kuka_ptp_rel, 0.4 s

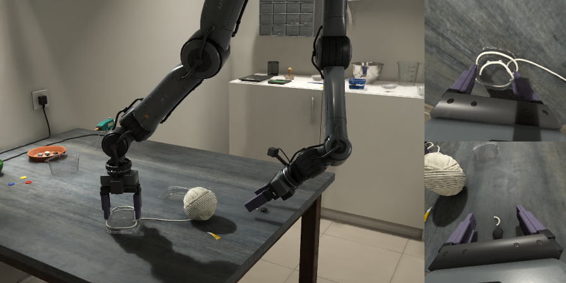R joints 0 1 -117 35 62 -34 -109, 176 -36 33, 76 12 -64, 16 -99 0, 88. L joints 21 -9 19 35 23 -50 87, 449 241 37, 0 0 -100, -86 -50 0, 76. Torso joints 697. Base. Camera -388 1091 592, 51 -81 -29, -85 -53 -2

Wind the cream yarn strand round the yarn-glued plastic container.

R: PTP_REL {A1 -0.02, A2 -0.03, A3 0.00, A4 -0.06, A5 -0.01, A6 0.01, A7 0.03}
L: PTP_REL {A1 -0.36, A2 -0.09, A3 -0.27, A4 0.85, A5 0.13, A6 -0.60, A7 -0.52}
L: GRIP(73.2)
